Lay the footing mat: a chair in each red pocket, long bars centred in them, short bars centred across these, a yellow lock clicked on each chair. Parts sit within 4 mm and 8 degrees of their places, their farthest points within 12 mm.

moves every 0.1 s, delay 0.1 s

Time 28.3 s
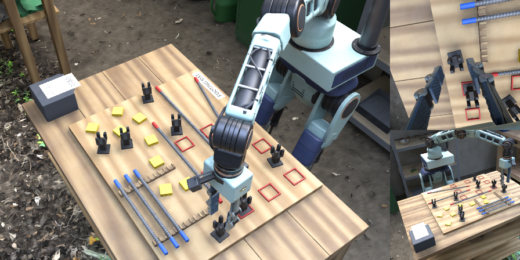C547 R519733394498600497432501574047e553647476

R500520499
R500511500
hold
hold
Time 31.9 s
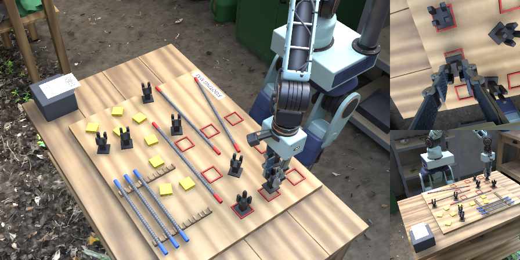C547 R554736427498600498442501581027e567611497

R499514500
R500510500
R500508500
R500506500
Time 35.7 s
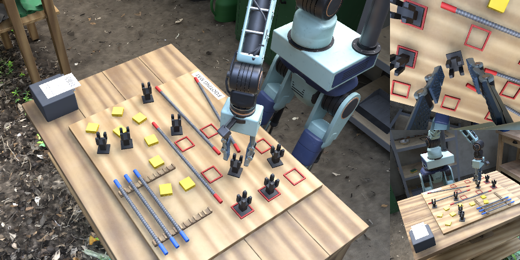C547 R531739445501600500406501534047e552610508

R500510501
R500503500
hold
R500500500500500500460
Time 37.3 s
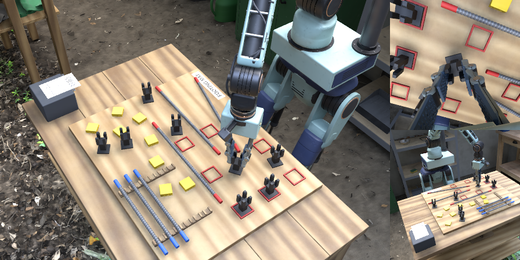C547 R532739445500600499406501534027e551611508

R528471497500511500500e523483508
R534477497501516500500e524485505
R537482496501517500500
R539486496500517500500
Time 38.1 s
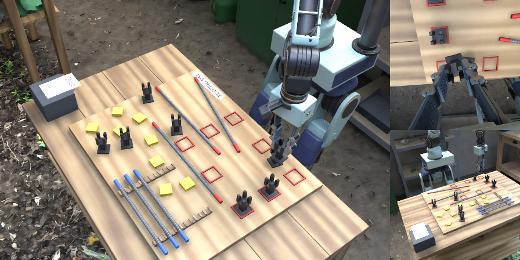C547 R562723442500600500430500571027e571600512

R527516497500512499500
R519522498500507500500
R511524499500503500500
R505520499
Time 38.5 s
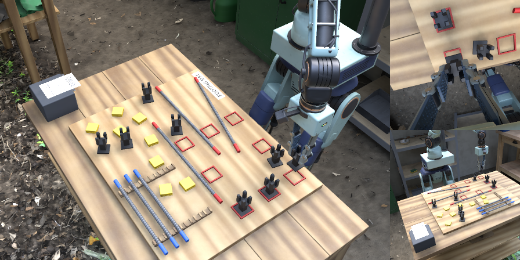C547 R573731441500600500441500581027e575601507

R502513500
R501508500
R500504500
hold
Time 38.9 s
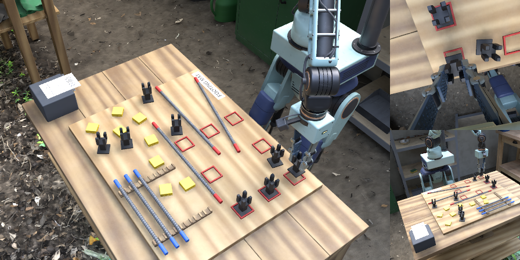C547 R574736441500600500442500581027e574604503

hold
hold
R500506500
R500513500
R500514500
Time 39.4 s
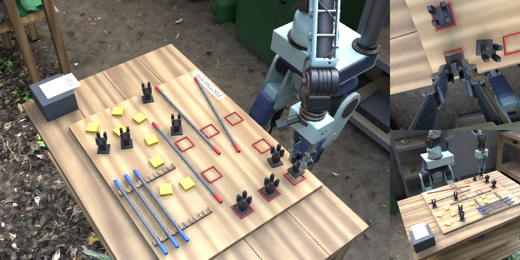C547 R573737441500600500442500581027e574604503

R500511500
R500508500
R500505500
R500502500
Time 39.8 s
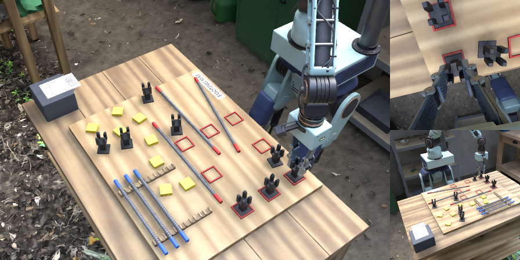C547 R573742441500600500442500581027e573606499

R500501500
hold
hold
R500501500500500500517
hold
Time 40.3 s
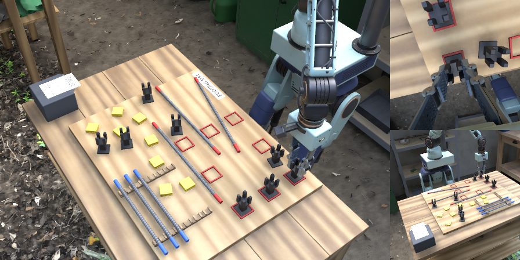C547 R573743441500600500442500581027e573607499

hold
hold
hold
hold
R500496500
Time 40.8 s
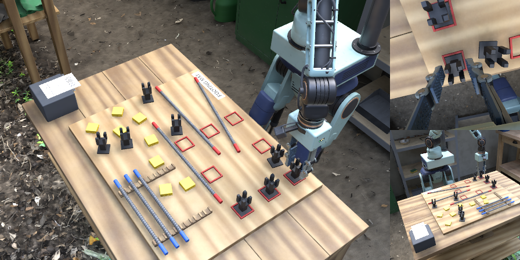C547 R573743441500600500442500581044e573607499

R500490500
R499480501
R497469502500501500500
R494466507500504500500
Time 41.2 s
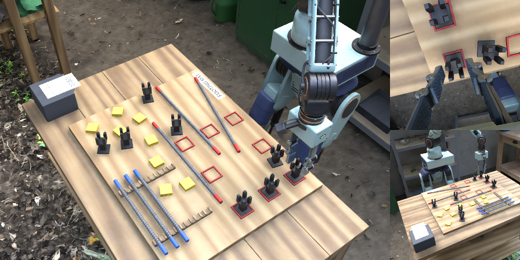C547 R573739441500600500442500581044e574605502

R490472512500507500500
R485486517500510500503
R481502520500511500500
R481510521501511500500
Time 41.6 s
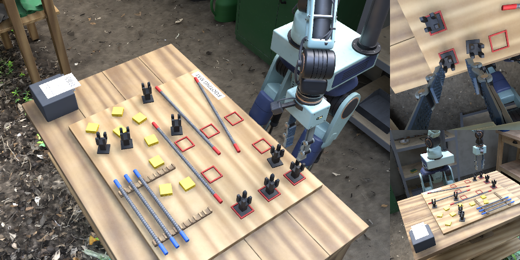C547 R569727446500600499449501586045e576599512

R485511517501509500500
R489509512500506500500
R493506509
R496502504500501500500
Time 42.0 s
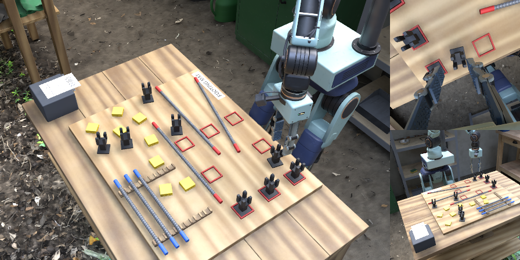C547 R562731453500600500462500592047e574598514

hold
hold
hold
hold
R500513500
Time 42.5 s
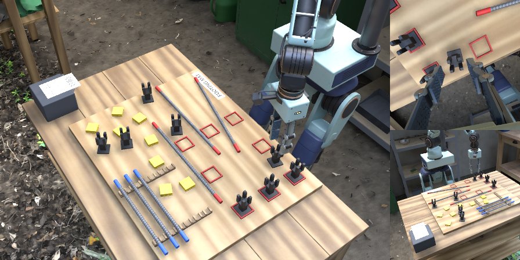C547 R561732454500600500462501593047e574598514

R500525500
R500527500500499500500
R500520500
R500510500
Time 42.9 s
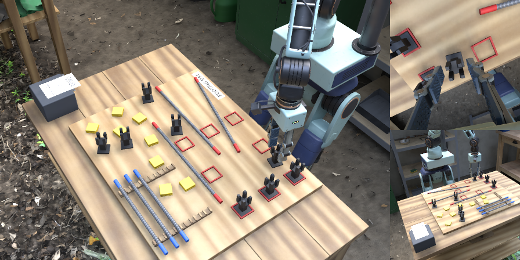C547 R561741454500600500462500592047e571601509

R500503500
hold
R500500500500500500460
R500499500500500500460
R500500500500500500460
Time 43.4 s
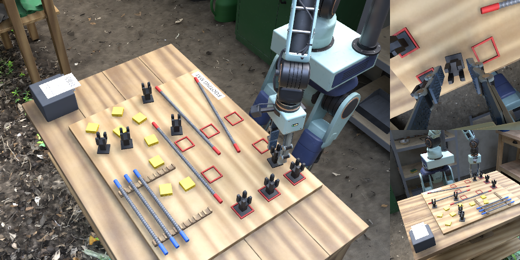C547 R561743454500600500462500592047e571603507

R500500500500500500461
hold
hold
hold
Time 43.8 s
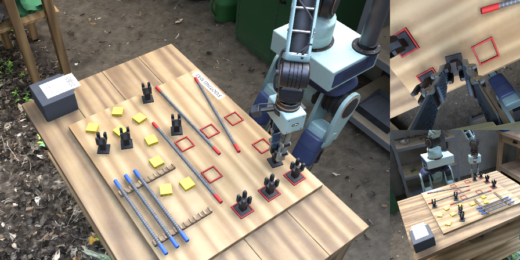C547 R561743454500600500462500592027e571602507

R500499500
R500498500
R500494501
R498490503500499500500
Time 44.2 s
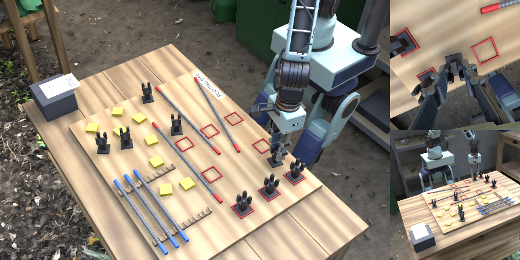C547 R561742454500600500462500592027e571602507

R494488512500495500500
R490489521500491500500
R488492524500489500500
R489495522501489500500
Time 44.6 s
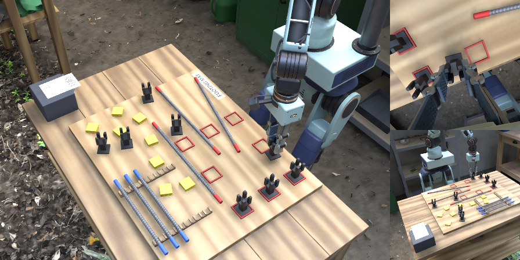C547 R558738459500600499455501589027e571599513

R491498519501491500500
R492499516501493500500
R494499511
R497499507501498500500
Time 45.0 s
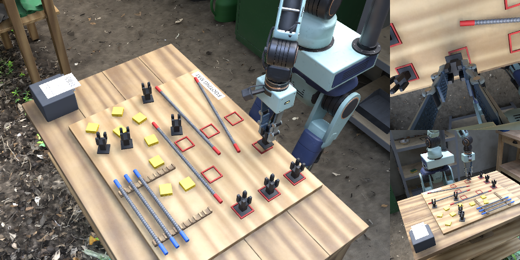C547 R554736468500600500443500582027e570597519

R499500503
R500500501500500500500
hold
hold
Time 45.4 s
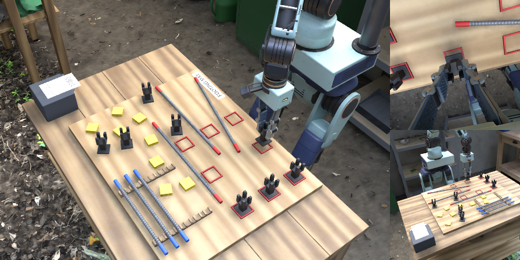C547 R553736470500600500442500581027e570596520

R500506500
R500513500
R500514500
R499511500
